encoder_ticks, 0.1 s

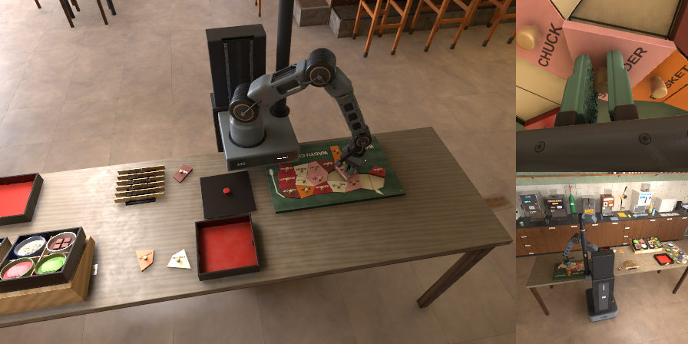R joints -69 48 103 -9 31 129, 235 408 37, 6 -6 -100, -79 -62 -1, 12. Torso joints 564. Base. Camera 1076 -150 1148, -63 12 -77, 19 98 0
1266,2593,3223,1945,2404,3510,12,564,0,0,2048

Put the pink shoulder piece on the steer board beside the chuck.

1265,2604,3217,1943,2402,3512,0,564,0,0,2048
